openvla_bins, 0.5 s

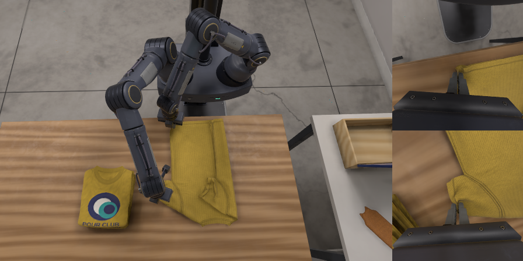R -152 277 1041, -1 39 92, 95 30 -11, 6. L -112 -24 1164, -1 38 93, 98 19 -7, 2. Base. Camera 1892, 6 -37 -93

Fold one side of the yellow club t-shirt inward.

131 124 117 127 121 125 2 130 126 123 129 122 129 3 128 128 128
